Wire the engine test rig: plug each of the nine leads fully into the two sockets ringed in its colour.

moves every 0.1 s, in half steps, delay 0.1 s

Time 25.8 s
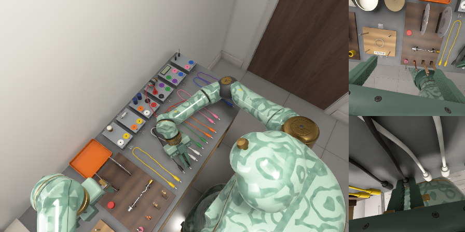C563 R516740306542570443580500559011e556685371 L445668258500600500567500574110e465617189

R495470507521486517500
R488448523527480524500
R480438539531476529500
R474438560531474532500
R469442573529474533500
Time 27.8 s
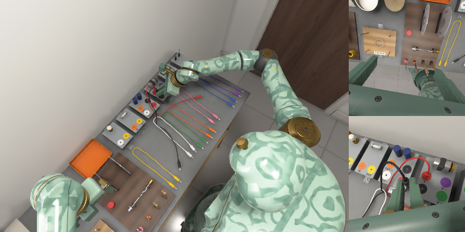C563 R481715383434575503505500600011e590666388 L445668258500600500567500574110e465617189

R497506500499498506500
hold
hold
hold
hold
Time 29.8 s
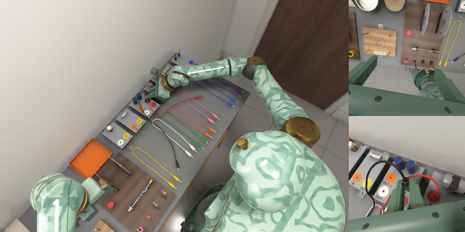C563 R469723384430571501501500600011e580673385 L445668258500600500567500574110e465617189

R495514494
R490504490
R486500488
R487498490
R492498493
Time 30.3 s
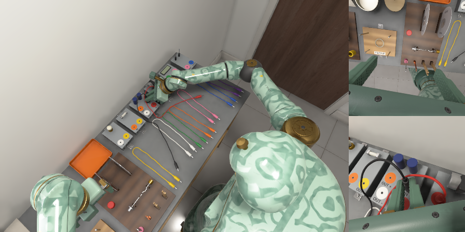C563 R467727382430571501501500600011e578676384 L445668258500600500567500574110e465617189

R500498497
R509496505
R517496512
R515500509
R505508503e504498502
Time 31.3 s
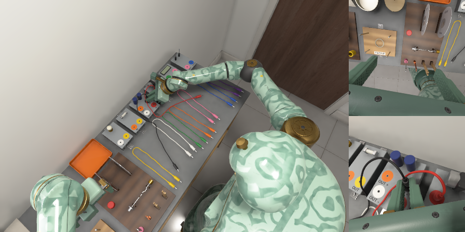C563 R468729384429571501501500600011e579676385 L445668258500600500567500574110e465617189

hold
hold
hold
hold
hold
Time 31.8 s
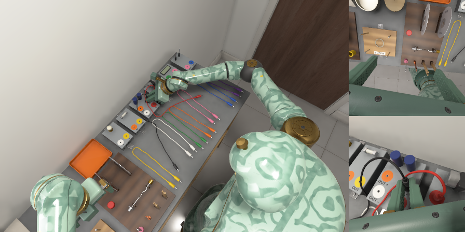C563 R468729384429571501501500600011e579676385 L445668258500600500567500574110e465617189

R502508499
R502514499
R502520499
R502526499
R502524499
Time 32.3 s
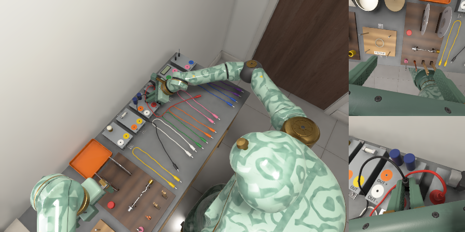C563 R468731384429570501501500600011e579677384 L445667257500600500567500574110e465617189

R502516499
R502504499
R502492499
R500490497
hold
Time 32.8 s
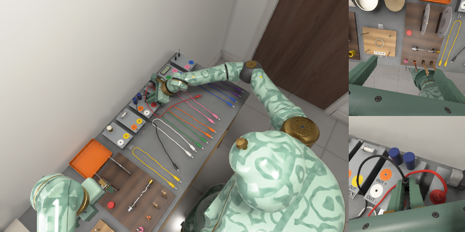C563 R468731384429571501501500600011e579677384 L445668258500600500567500574110e465617189

hold
hold
R502498499500500500500 Le485520497
hold
hold
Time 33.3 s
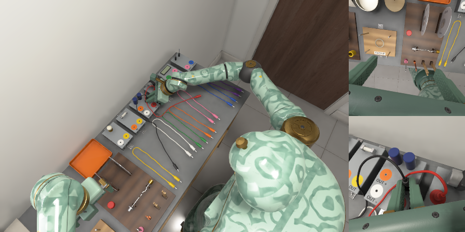C563 R468731384430571501502500600011e578677384 L445667258500600500567500574110e464618189

hold
hold
hold
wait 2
R502498499500500500510
R502498499500500500509
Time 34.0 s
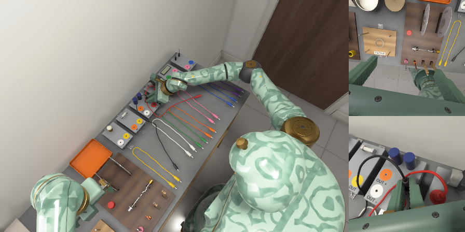C563 R468731384430571501502500600011e578677384 L445668258500600500567500574110e463619188

hold
R510488500
R523468500500500503504
R536452500499496493500
R544446501500492474500
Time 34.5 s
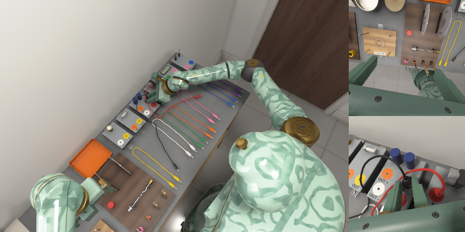C563 R470728384429571501502500600024e581675385 L445668258500600500567500574110e463619188

R555446502500490462500
R569448506501488456500
R580458510501486453500
R586468511502486452500
R588480511505486452500
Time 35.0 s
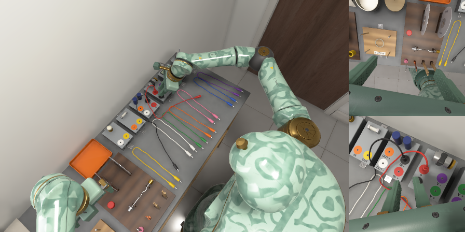C563 R487715385456590496492500600024e584659387 L445668258500600500567500574110e463619188

R591490514507486451500
R591502517507486451500
R586512518508488453500
R582524516510488451500
R575532514512486452500
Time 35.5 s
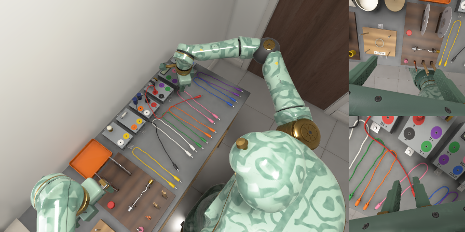C563 R513715390503600501479500598024e582647385 L445668258500600500567500574110e463619188

R567542516514486453500
R557554513514486453500
R543554512513488459500
R526546507511492468500
R514530504508494481500
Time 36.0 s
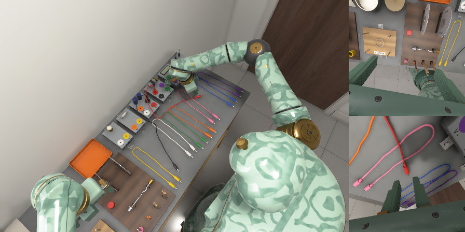C563 R527727393539591513468500595024e573648382 L445668258500600500567500574110e463619188

R506512501504496492500
hold
hold
R503502500500502497500
R511514501504504486500e481522495
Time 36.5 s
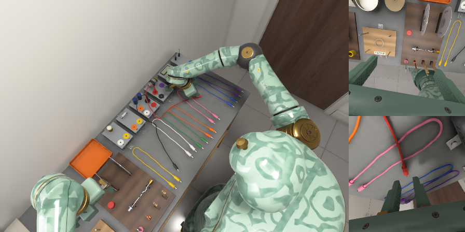C563 R529731394547587517465500594024e568650380 L445668258500600500567500574110e463619188

R518528503510504474500e464538488
R517538505512506467500e448550477
R510538502512506470500e446556474
R504530499506504482500e468544482
R502520499e489526493
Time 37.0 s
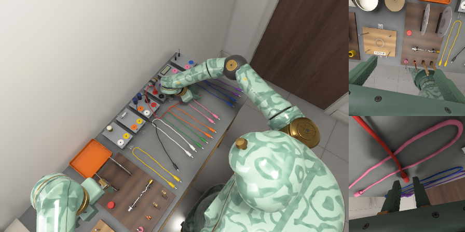C563 R532739394567571521470500595024e558660376 L445668258500600500567500574110e463619188

R502510499e500512500
hold
R502502499500498500476
hold
hold
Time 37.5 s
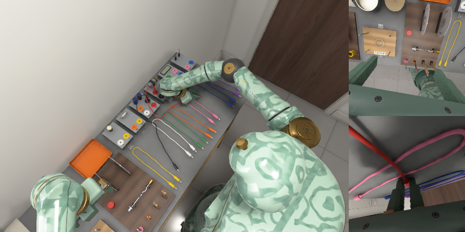C563 R532741395568570522470500595011e556664375 L445668258500600500567500574110e463619188

hold
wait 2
R499480498496508511500
R496456498492518522500
R489434496492524532500
R481426489493528536500
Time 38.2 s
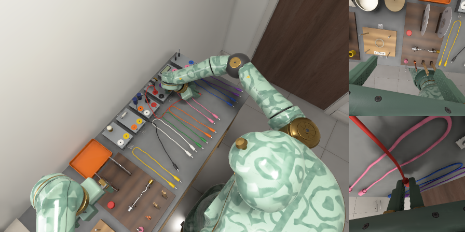C563 R531735394561578514478500598010e561660378 L445668258500600500567500574110e463619188

R471428483494532538500
R463434476496532539500
R456444471500530541500
R451450468501530540500
R447458466504530540500
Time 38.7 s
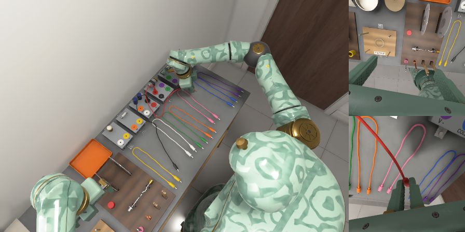C563 R521717388529596499507499600010e576652384 L445668258500600500567500574110e463619188

R444464463507532541500
R443472461509532539500
R440478461510530538500
R440486461513530538500
R440492461516530539500
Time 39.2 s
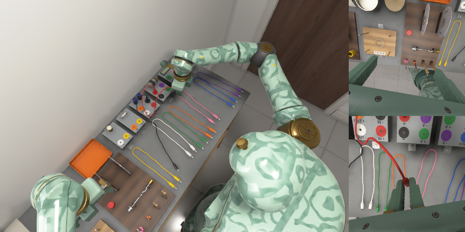C563 R505708378492600504536499593010e582654386 L445668258500600500567500574110e463619188

R443500464520530538500
R445506467520532535500
R449512472520532535500e471528493
R454518478525530534500
R460526486526530533500
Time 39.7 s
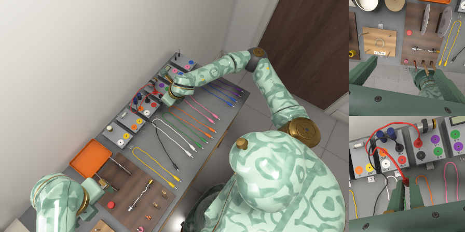C563 R490710369464589528561500579010e577660385 L445668258500600500567500574110e463619188

R468530492527530530500e452502482
R478526498524524524500e452482479
R486520501519518518500e460462479
R495512504510510510500e475466484
R501502502503504503500
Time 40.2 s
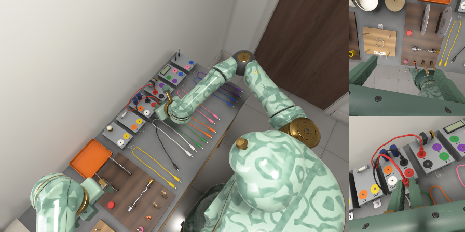C563 R483717368455571554577500564010e565659380 L445667258500600500567500574110e463619188

hold
hold
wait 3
R503500500
hold
hold
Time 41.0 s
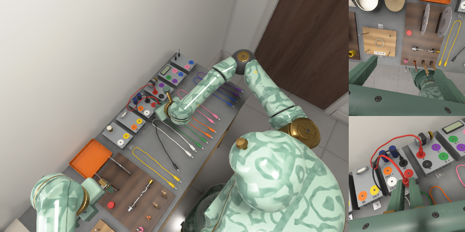C563 R483717368456571555578500563010e564657379 L445668258500600500567500574110e463619188

R500498500
hold
R493498511e497492497
R478498530e492484493
R470504539e488484492
R470512539501500502500e489494493
